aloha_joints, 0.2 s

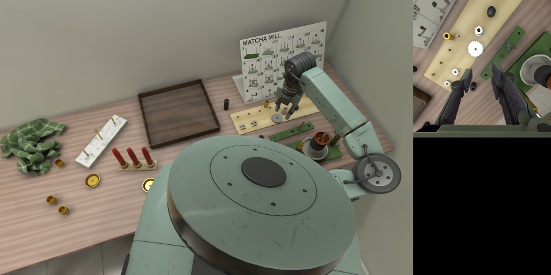R joints 81 112 -74 113 -69 93 61, 639 -149 136, 8 -5 -100, -43 -90 1, 37. Torso joints 612. Base. Camera 10 53 941, 50 8 -86, 14 -99 -1
[1.409, 1.947, -1.296, 1.966, -1.203, 1.631, 1.071, 0.31, 0.612, 0.000, 0.000, 0.000]

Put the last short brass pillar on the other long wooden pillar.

[1.272, 1.911, -1.363, 1.912, -1.300, 1.603, 1.227, 0.31, 0.613, 0.000, 0.000, 0.000]
